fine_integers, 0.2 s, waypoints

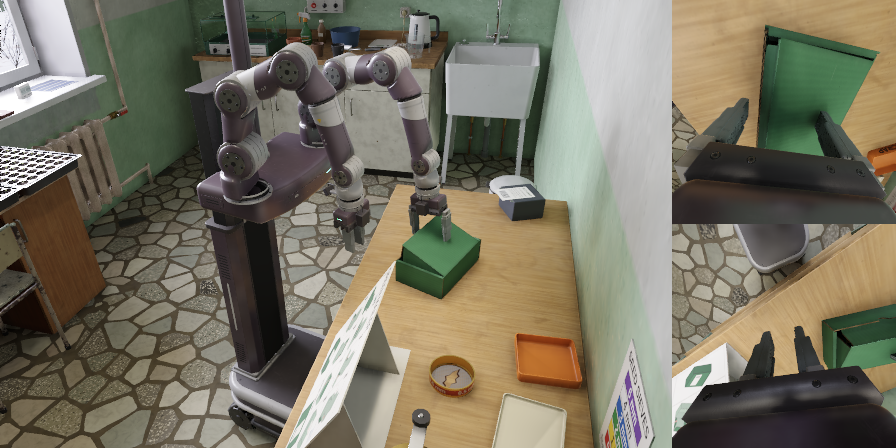R 332 -107 171, 1 9 -100, 17 98 9, 30. L 463 126 105, 13 -2 -99, 98 -17 13, 94. Base. Camera 891 -1124 947, -44 73 -52, 87 49 -5
33242,-10666,17100,2739,31262,1366,3032,46260,12647,10529,23209,19613,1323,9400,0,0,0

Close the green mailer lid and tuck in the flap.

33199,-10653,17141,2731,31255,1349,3032,45913,12701,10340,23297,19706,1167,9389,-4,-3,0
